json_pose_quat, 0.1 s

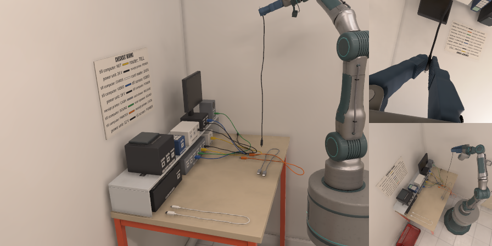R 434 -200 1550, 93 11 -34, -11 99 1, 8. Base. Camera -43 1478 1594, 46 -83 -31, -88 -46 -8
{"arm": {"position": [0.434, -0.200, 1.550], "rotation": [0.573, -0.044, 0.817, 0.034], "gripper": 0.008}, "base": [0.000, 0.000, 0.000]}

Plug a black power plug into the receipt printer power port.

{}
